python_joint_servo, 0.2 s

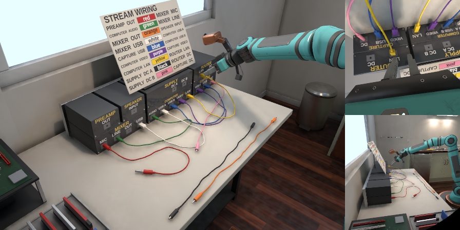R joints 29 14 97 54 38 -74, 862 -318 141, 76 15 -63, -18 98 1, 27. Camera 201 656 677, 56 -62 -56, -74 -67 0
arm.servo_j([0.507, 0.251, 1.694, 0.935, 0.666, -1.285])
arm.gripper.move(0.027)

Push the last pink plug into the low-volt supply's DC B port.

arm.servo_j([0.516, 0.243, 1.714, 0.989, 0.831, -1.474])
